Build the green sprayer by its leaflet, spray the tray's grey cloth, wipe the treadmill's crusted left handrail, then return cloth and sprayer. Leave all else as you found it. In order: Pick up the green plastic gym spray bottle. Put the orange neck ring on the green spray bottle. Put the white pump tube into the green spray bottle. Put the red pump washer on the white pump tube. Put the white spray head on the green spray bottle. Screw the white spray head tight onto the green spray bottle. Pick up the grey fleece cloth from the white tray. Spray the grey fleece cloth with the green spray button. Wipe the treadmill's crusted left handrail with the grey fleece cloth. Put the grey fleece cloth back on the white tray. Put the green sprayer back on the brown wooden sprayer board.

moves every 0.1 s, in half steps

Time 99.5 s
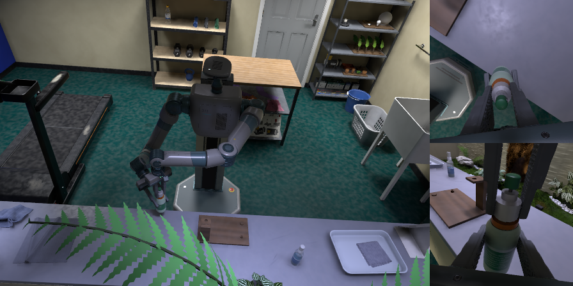C541 R452818486560538429424500436053e414834607 L449803490500600500419500441032e532741509

R502496501500502500500 L502496504500640500500
L502498504500640500500
L502498504500638500500
L502498504500640500500
L505496503500640500500
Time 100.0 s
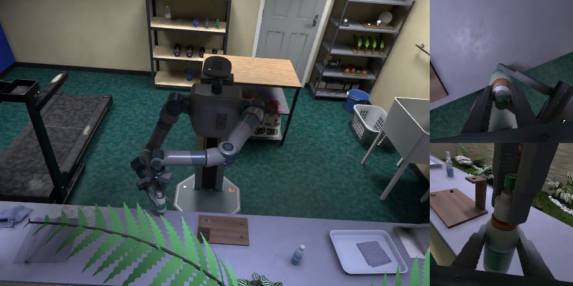C541 R452818486559538429423500436053e415834608 L449803490500600500407500537032e532739509

L505496503500640500500
L505496503502638501500
L505498503502638501500
L503498502500638500500
L503496502500640500500
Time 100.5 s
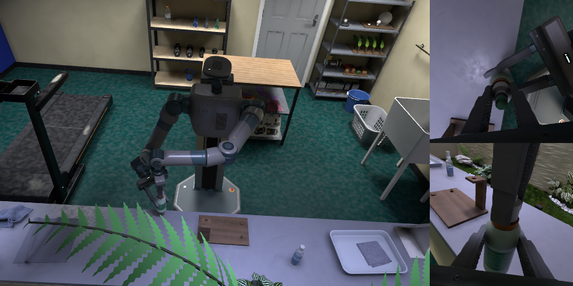C541 R452818485559538429423500436053e415834607 L449803490499600500482500598032e532738509

R499498502 L505496503500640500500
L505496503500640500500
L506496502500638500500e494504501
L504496500500638500500
L504496500500638500500
